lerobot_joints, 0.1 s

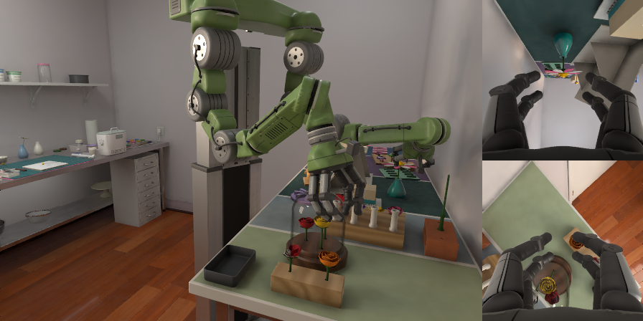R joints 0 -17 55 87 134 129 -123, 529 -198 188, 37 0 -93, -21 -97 -8, 31, tips 18 -24 146, 18 23 147, -18 23 147, -18 -23 147. L joints 8 -7 58 48 11 -160 76, 400 436 188, -47 71 -53, -83 -55 0, 70, tips 18 43 147, 18 -43 147, -18 -42 147, -18 43 147. Torso joints 813. Base. Camera 870 -761 437, -75 63 -22, 64 77 1
{"right_j1.pos": 0.0, "right_j2.pos": -17.5, "right_j3.pos": 55.1, "right_j4.pos": 87.0, "right_j5.pos": 133.7, "right_j6.pos": 128.7, "right_j7.pos": -122.9, "right_grip.pos": 25, "right_thumb_x.pos": 18.4, "right_thumb_y.pos": -23.8, "right_thumb_z.pos": 146.3, "right_index_x.pos": 18.4, "right_index_y.pos": 23.4, "right_index_z.pos": 146.7, "right_middle_x.pos": -18.4, "right_middle_y.pos": 23.4, "right_middle_z.pos": 146.7, "right_ring_x.pos": -18.4, "right_ring_y.pos": -23.4, "right_ring_z.pos": 146.7, "left_j1.pos": 7.9, "left_j2.pos": -6.9, "left_j3.pos": 58.4, "left_j4.pos": 48.1, "left_j5.pos": 11.1, "left_j6.pos": -159.6, "left_j7.pos": 75.6, "left_grip.pos": 55, "left_thumb_x.pos": 18.4, "left_thumb_y.pos": 43.0, "left_thumb_z.pos": 147.1, "left_index_x.pos": 18.4, "left_index_y.pos": -42.6, "left_index_z.pos": 146.8, "left_middle_x.pos": -18.4, "left_middle_y.pos": -42.2, "left_middle_z.pos": 146.9, "left_ring_x.pos": -18.4, "left_ring_y.pos": 43.0, "left_ring_z.pos": 146.8, "t1.pos": 813.4, "forward.pos": 0.0, "left.pos": 0.0, "turn_left.pos": 0.0}

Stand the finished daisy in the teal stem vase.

{"done": true}
